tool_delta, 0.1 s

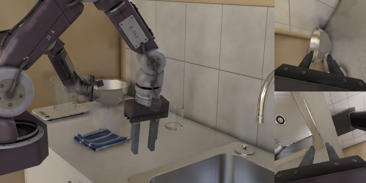R 15 441 1024, -7 99 15, -90 0 -43, 40. L -186 468 1726, 24 34 91, -9 94 -33, 49. Camera 575, 0 26 96, 100 0 0

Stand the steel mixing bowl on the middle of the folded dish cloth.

R500500500 L500501513500500500500
